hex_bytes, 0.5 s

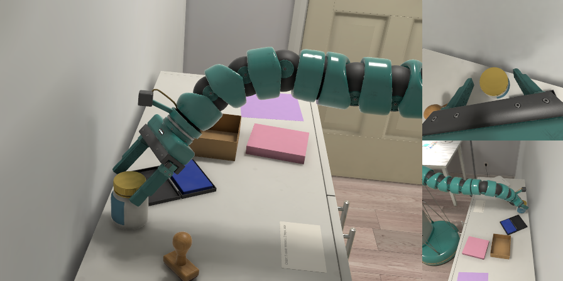R -105 559 801, -64 71 -30, -43 0 90, 88. Camera 644, 4 50 87, 100 -7 0

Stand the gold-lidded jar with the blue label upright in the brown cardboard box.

7FD8038037F180B7EF4E6
